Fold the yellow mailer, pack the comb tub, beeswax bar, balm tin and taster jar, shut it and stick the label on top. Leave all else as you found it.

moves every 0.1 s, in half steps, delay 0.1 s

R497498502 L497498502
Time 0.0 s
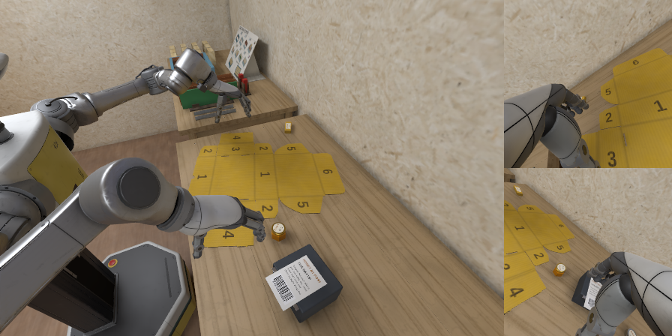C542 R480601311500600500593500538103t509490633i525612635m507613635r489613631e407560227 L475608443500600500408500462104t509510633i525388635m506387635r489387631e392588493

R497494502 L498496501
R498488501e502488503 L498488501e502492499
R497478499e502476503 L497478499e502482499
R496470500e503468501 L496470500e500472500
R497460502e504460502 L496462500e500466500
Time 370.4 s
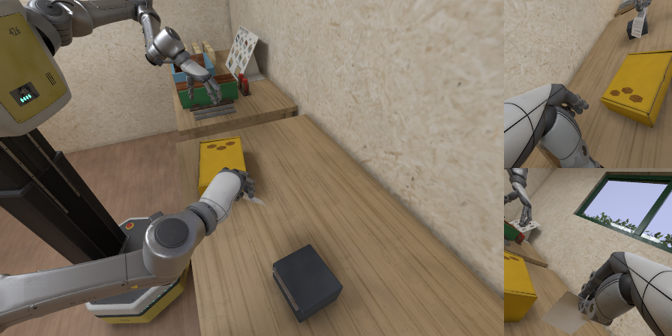C542 R485603351532577556537436567000t517543633i525554635m506556634r489549631e384565273 L444601469500600500407500538104t509510633i525387635m507388635r489387632e375529552

R465494598501466502500t497511496
R465494598500466500500t497511496
R464492596500468500500t497511496
R464492596500468500500t497511496
R464492596500468500500t497510496
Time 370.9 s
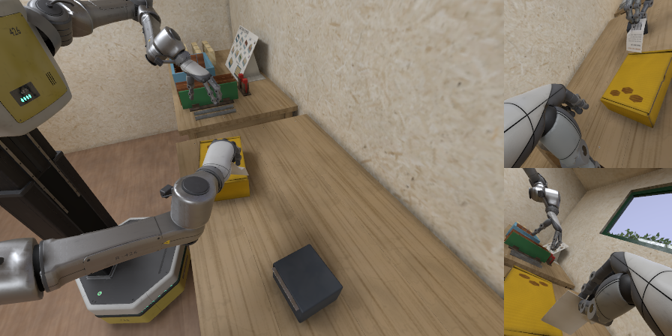C542 R476602375515577563517436575000t517543633i525554635m506556634r489549631e394565280 L444601469500600500407500538104t509510633i525387635m507388635r489387632e375529552

R465494598500468500500t497510496
R465494598500468500500t496510497m500496498
R467496597501468502500t496511497
R469504593501470502500t496511496
R476526577500480500500t496511496i498491496
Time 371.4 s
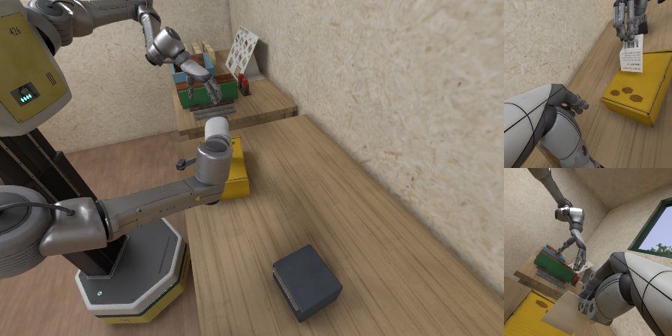C542 R466602402495576564494436576000t517543633i525554635m507556634r489549631e407565295 L444601469500600500407500538104t509510633i525387635m507388635r489387632e375529552

R483544557t496511496
R491544520500498500500t496511496
R497534488t496511496
R501530474t501516494i498493497
R502528476t501516495
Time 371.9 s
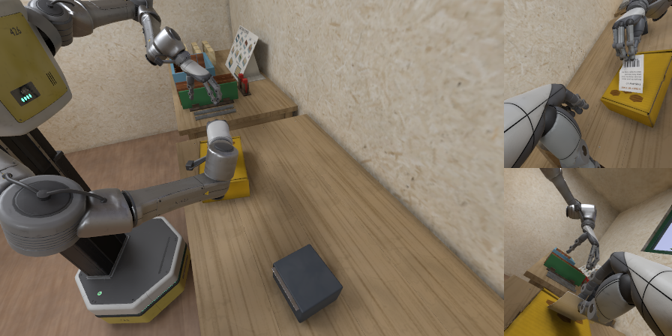C542 R463612410490577564489436576000t517541634i525553634m507556634r489549631e411571305 L444601469500600500407500538104t509510633i525387635m507388635r489387632e375529552

R500528477t501515495
R501530478t501514495
R500530481t501514495
R500530481t501514495i498492497
R498526485t501514495
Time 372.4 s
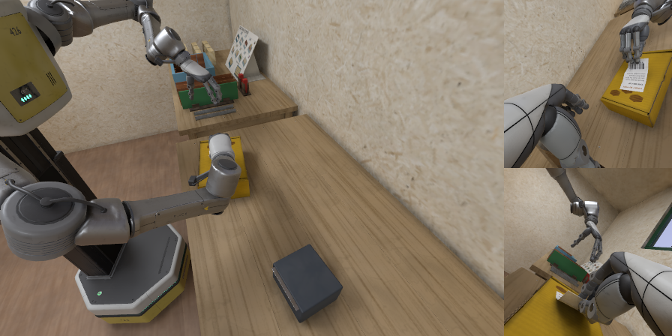C542 R465621404490576564489436576000t517542634i525554635m507556634r489549631e409575306 L444601469500600500407500538104t509510633i525387635m507388635r489387632e375529552

R498522489t501514495
R499518491t501514495r500499499
R499516494t501514495
R498510497t501514494
Rt501515494m500497499
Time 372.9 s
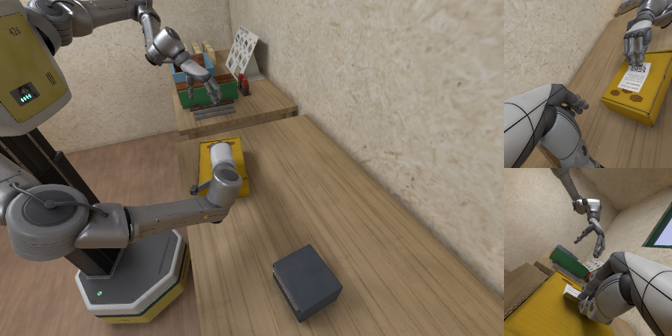C542 R464626402491576564489435576000t517542634i524554635m507555634r488551631e408577307 L444601469500600500407500538104t509510633i525387635m507388635r489387632e375529552

Rt501515495m500498500
Rt501515495
R498500501497500499500t501512496i499494498r500499499
R500498507485500498500t500504498i500498499m500500499r500499500
R500496512472500496500t500500499i500501500r500499500
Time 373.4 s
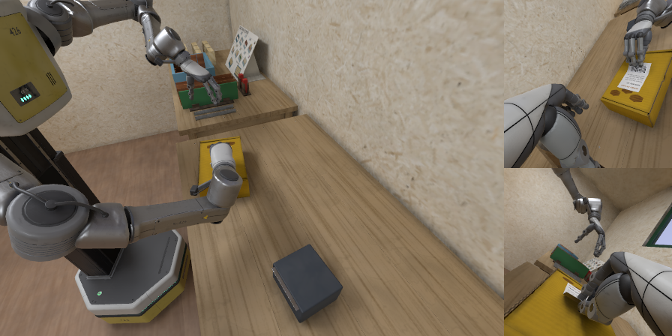C542 R465626402491578562489437577000t517541634i525553635m507554634r488552631e408577307 L444601469500600500407500538104t509510633i525387635m507388635r489387632e375529552

R498494513467500496500t500500499m500501500r500500499
R497494514467500496500t500501500i500502500m500502500r500501500
R496496512466500494500t500501500r500502500
R496496512465500496500t500499500i500502500m500503500r500502500
R496496512465500496500t499496500i500507500m500507501r500506500
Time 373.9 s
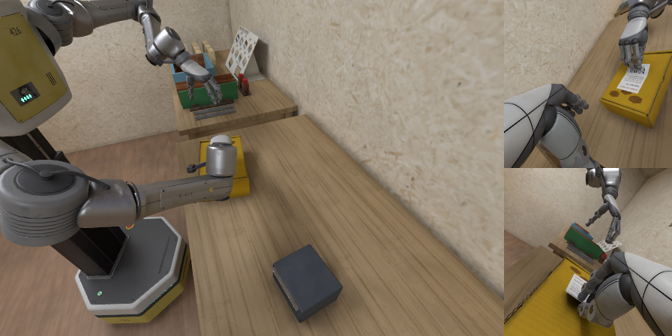C542 R465626404495593535487464592002t516537634i525556635m507556633r488553631e415563306 L444601469500600500407500538104t509510633i525387635m507388635r489387632e375529552

R496498512466500494500t500499500i500507500m500504501r500506500
R496500512466500494500t499496499i500509500m500506501r500509501
R496502512467500496500t500498500i500505501m500504501r500508501
R495502510467500496500t499494500i500506501m500507501r500510500
R495502510466500494500
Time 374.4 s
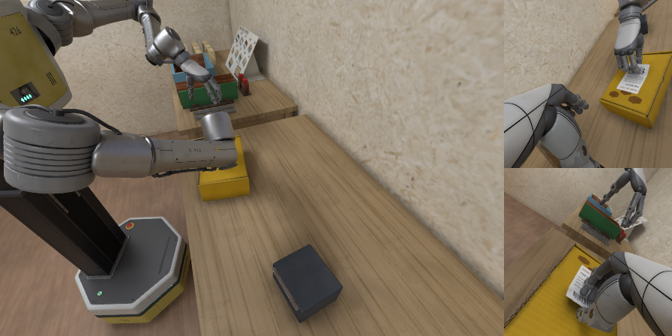C542 R464628406499600504486496599018t515531634i525566635m507565635r488564631e425545315 L444601469500600500407500538104t509510633i525387635m507388635r489387632e375529552

R496504512466500494500t499493499i500506500m500507500r500507500
R496506509469500495500t499497500i500502500m500503500r501502500
R498506501480498498500t499495500i500507501m500506501r501504500
R500504493t499495500i501509501m500507501r500504500
R502504487t499491499i501515501m500512501r500507500
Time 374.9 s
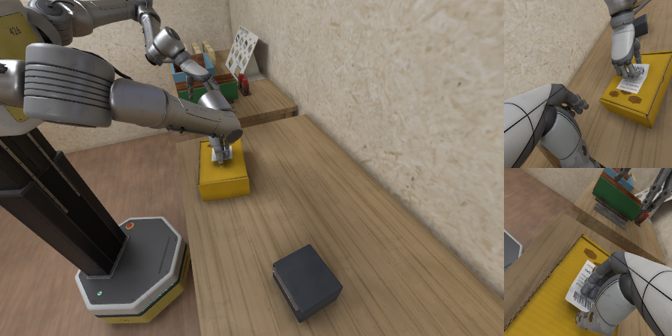C542 R464628408503598480486521597027t514526634i524568634m507570634r489573631e431531330 L444601469500600500407500538104t509510633i525387635m507388635r489387632e375529552

R502504487500500500500t499492500i501513501m500509502r500502500
R502502487t498489500i501516501m499512502r500504500
R499504491t500498501i500515501m499511502r500504500
R499506491t499497501i500517501m499514502r500507500
R499506491i500515501
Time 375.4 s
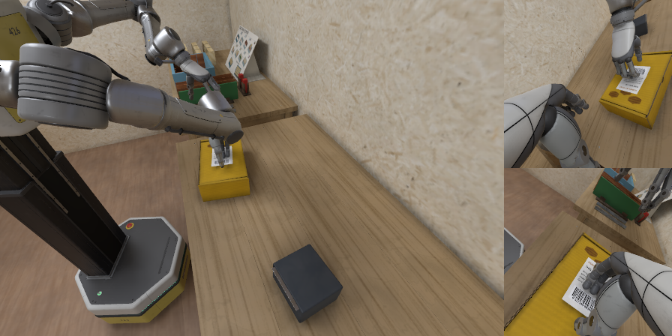C542 R464627405503598480486520597047t513517634i525581634m506581634r489581631e431530329 L444601469500600500407500538104t509510633i525387635m507388635r489387632e375529552

R499506491t499495500i500518500m500515501r500506500
R498508492t500498500i500515500r500503500
R497508495t499496500i500516500m500514501r500505500
R496508493
R498510492t499494500i500516499m500514501r500506500
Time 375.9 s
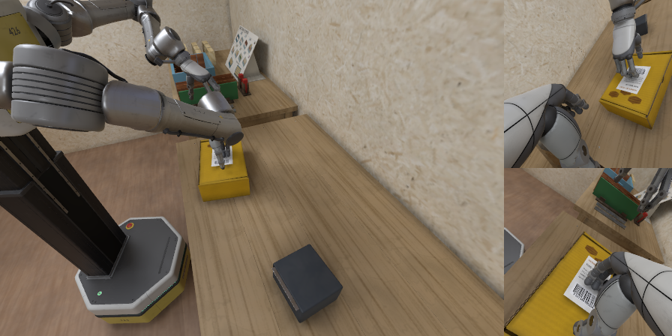C542 R465626403503598480486520597065t512511634i524593635m506593635r489589631e431530326 L444601469500600500407500538104t509510633i525387635m507388635r489387632e375529552

R498510492t499494500i501516498m501514500r500506500
R496510493t499496500
R496508493t500502500i500503500m500504501r500497500
R496494493503500501500i500493501m500496501
R496480500508500502500t501503500i500488501
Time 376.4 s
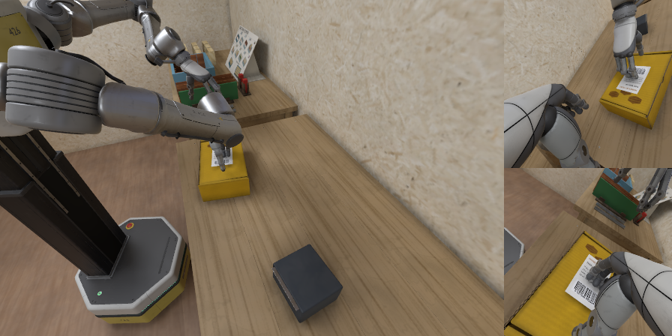C542 R465626402503598482486518597075t512508634i525602635m506599635r489591631e430530324 L444601469500600500407500538104t509510633i525387635m507388635r489387632e375529552

R491480528518500503500t501503499i500488500m500495500
R487488552524500504500t501503500i500495500m500495500
R487502545521500504500t500501500m500499500
R494510525517500501500t500506500i500496500m500497500
R498520508t500501500i500498500m500499500
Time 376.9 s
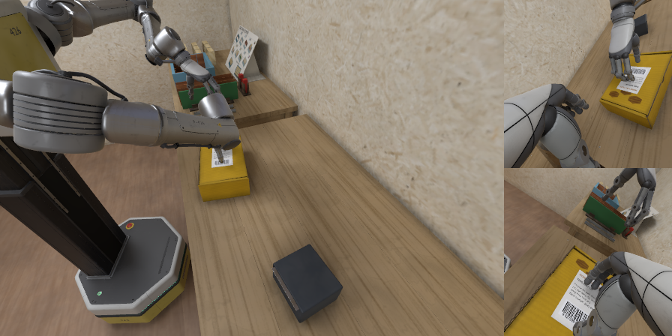C542 R463625412500600499486501599062t512512634i525590635m506592635r489590631e429538322 L444601469500600500407500538104t509510633i525387635m507388635r489387632e375529552

R499524498t500503500i500498500m500498500
R496520498t500498500i500501500
R496516498m500499500
R496512498
R498514497
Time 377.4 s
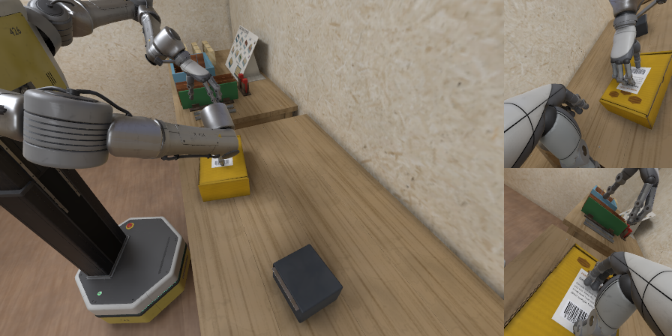C542 R463629412500600500486500599060t512513634i525589635m506590635r489590631e428542322 L444601469500600500407500538104t509510633i525387635m507388635r489387632e375528552

R498516497t500499500
hold
hold
R499482494498504501500m501502502
R498450489500506500500
R495422480500508500500
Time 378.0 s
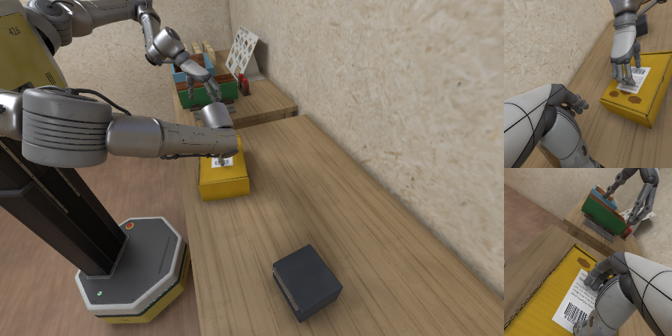C542 R463628412500600500487500599062t512512634i525590635m506590635r489590631e428541322 L444601469500600500407500538104t509510633i525387635m507388635r489387632e375529552

R488414461500510500500m500499499
R484430435500512500500
R482452415501512502500
R483466405501510502500
R485470404501508502500
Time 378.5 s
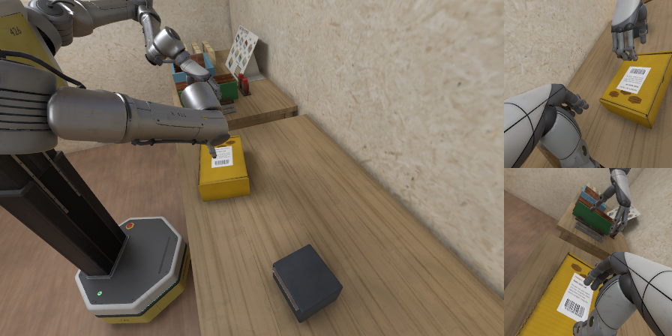C542 R461610399500600500497500600062t512511634i525590635m507590635r489590631e424524307 L444601469500600500407500538104t509510633i525387635m507388635r489387632e375529552

R483472405499508503500
R480472405498510501500
R480472405498510501500
R480472405500510500500
R481474406501510502500
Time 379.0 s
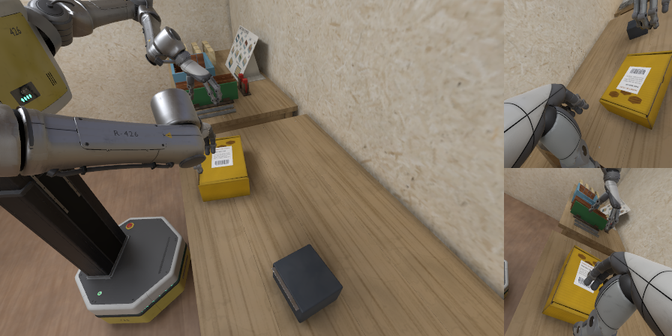C542 R457602373500600500506500600062t512511634i525590635m507590635r489590631e410517286 L444601469500600500407500538104t509510633i525387635m507388635r489387632e375529552

R483476413499508503500
R489484446498504501500
R496494481
Rt500501500
hold
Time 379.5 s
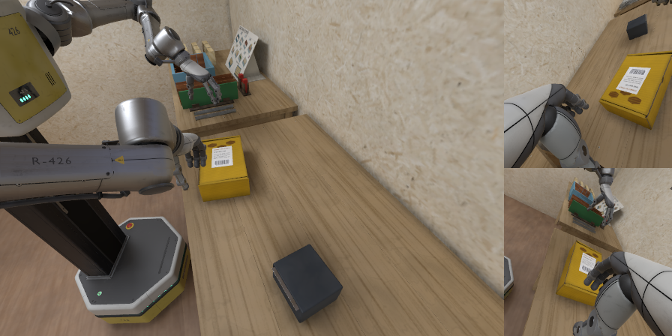C542 R453597356500600500511500599062t512511634i525590635m507590635r489590631e398514274 L444601469500600500407500538104t509510633i525387635m507388635r489387632e375529552

hold
hold
R495498499
hold
hold
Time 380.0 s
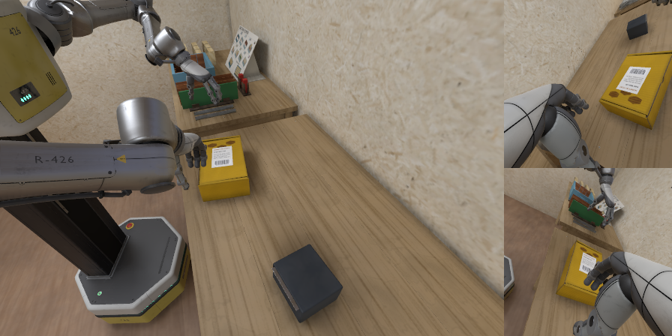C542 R453597356500600500511500599061t512512634i525590635m507590635r489590631e398514274 L444601469500600500407500538104t509510633i525387635m507388635r489387632e375529552

hold
hold
hold
hold
hold
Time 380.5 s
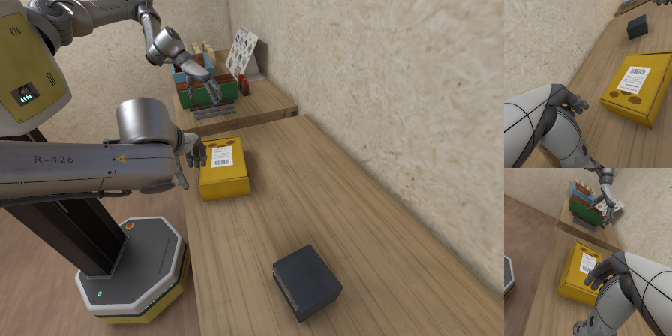C542 R453597356500600500511500599061t512512634i525590635m507590635r489590631e398514274 L444601469500600500407500538104t509510633i525387635m507388635r489387632e375529552

hold
hold
hold
hold
hold
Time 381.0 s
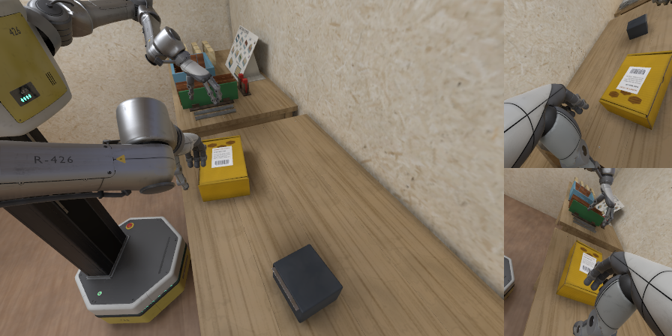C542 R453597356500600500511500599061t512512634i525590635m507590635r489590631e398514274 L444601469500600500407500538104t509510633i525387635m507388635r489387632e375529552

done
